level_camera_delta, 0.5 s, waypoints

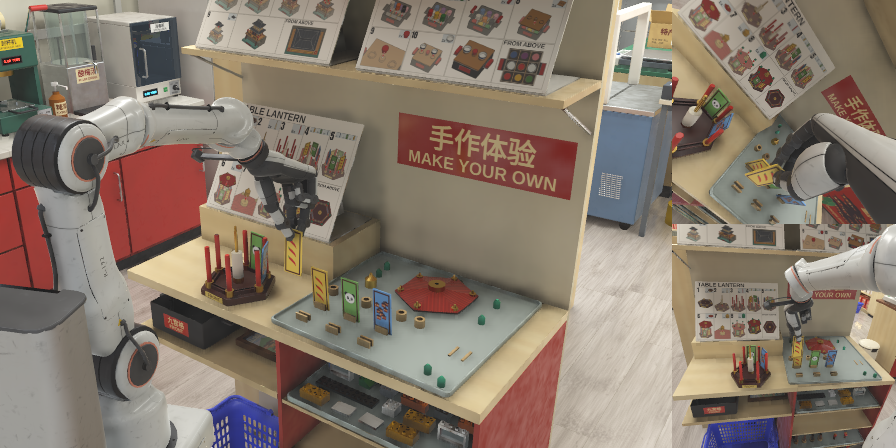R -96 612 1397, 22 97 -15, 55 0 84, 0, tips 21 57 176, 34 78 178, 9 78 178, -14 60 79, -31 60 73. Base. Camera 831, 0 39 92, 100 0 0

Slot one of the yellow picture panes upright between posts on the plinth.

R421473640501434500500t501510497i499496499m500495498r500500500l501500500 B500500500
